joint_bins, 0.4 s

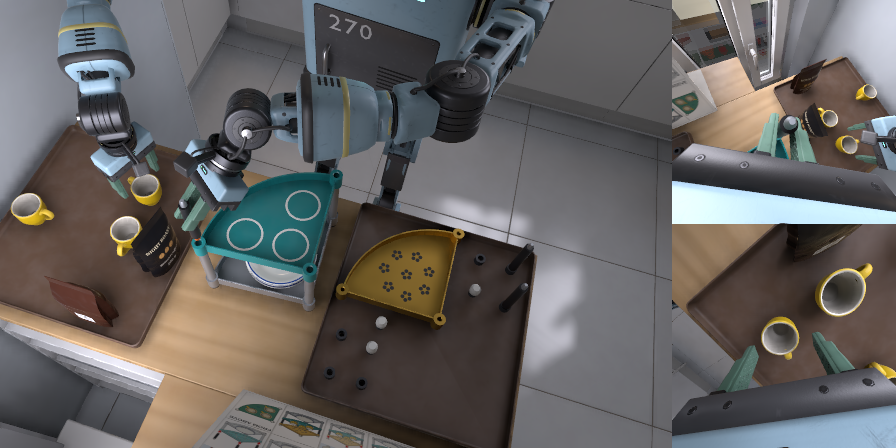R joints 110 52 -123 90 99 -67 -41, 476 -365 971, -1 0 -100, 96 -27 -1, 76. L joints 107 -5 -95 61 77 -56 38, 597 -143 1160, 54 -35 -76, -56 -83 -2, 17. Torso joints 520. Base. Camera 912 201 1931, -46 -13 -88, -37 93 5

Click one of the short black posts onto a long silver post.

128 128 128 128 128 128 128 177 125 125 126 125 126 129 127 1 128 128 128 128
